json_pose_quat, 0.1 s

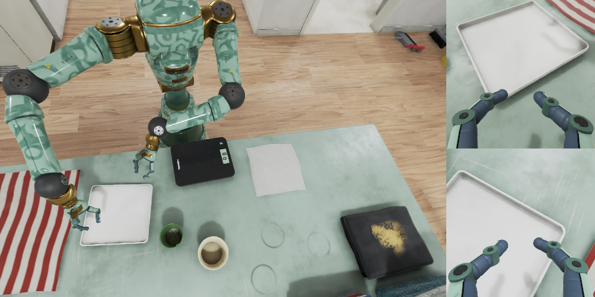R 487 -407 66, 52 11 -85, 24 -97 2, 23, tips 0 -17 96, 0 17 97. L 382 -238 62, 46 -59 -66, -81 -59 -4, 23, tips 0 17 96, 0 -17 97. Camera 683 -156 782, -36 26 -89, 39 91 11
{"right": {"position": [0.487, -0.407, 0.066], "rotation": [0.025, -0.954, -0.118, -0.275], "gripper": 0.023, "thumb": [0.000, -0.017, 0.096], "index": [0.000, 0.017, 0.097]}, "left": {"position": [0.382, -0.238, 0.062], "rotation": [0.170, 0.809, -0.421, 0.373], "gripper": 0.023, "thumb": [0.000, 0.017, 0.096], "index": [0.000, -0.017, 0.097]}}

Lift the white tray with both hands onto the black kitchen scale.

{"right": {"position": [0.489, -0.426, 0.068], "rotation": [-0.006, -0.958, -0.005, -0.285], "index": [0.000, 0.017, 0.096]}, "left": {"position": [0.400, -0.232, 0.064], "rotation": [0.133, 0.849, -0.319, 0.399], "gripper": 0.022, "thumb": [0.000, 0.016, 0.097]}}
